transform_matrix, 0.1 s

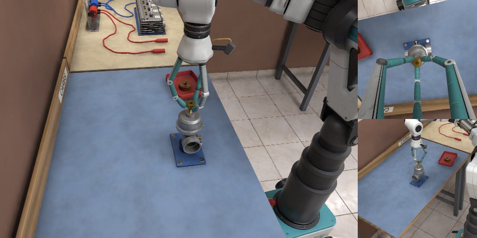R 495 -86 178, 0 0 -100, 72 69 0, 21, tips 0 -18 199, 15 8 200, -14 8 200. Camera 711 479 647, -23 -72 -66, -96 28 4
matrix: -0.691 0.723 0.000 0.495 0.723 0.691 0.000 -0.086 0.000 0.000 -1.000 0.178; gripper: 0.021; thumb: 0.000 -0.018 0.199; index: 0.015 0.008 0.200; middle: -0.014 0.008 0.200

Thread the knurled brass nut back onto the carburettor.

matrix: -0.691 0.723 0.000 0.495 0.723 0.691 -0.001 -0.085 -0.001 0.000 -1.000 0.175; gripper: 0.006; thumb: 0.000 -0.011 0.197; index: 0.006 0.002 0.196; middle: -0.005 0.003 0.197
